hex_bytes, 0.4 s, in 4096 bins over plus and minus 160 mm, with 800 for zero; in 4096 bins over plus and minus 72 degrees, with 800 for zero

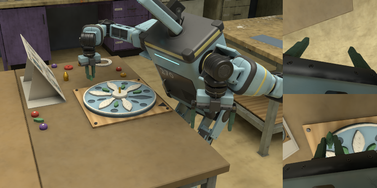R -268 743 1656, 0 100 1, 87 0 49, 21. L 238 593 931, 0 100 0, 99 0 -13, 110. Base. Camera 835, 1 46 89, 100 -1 0

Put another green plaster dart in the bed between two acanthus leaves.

5767A77FA8047F5471DA9800800800800800800000800800800
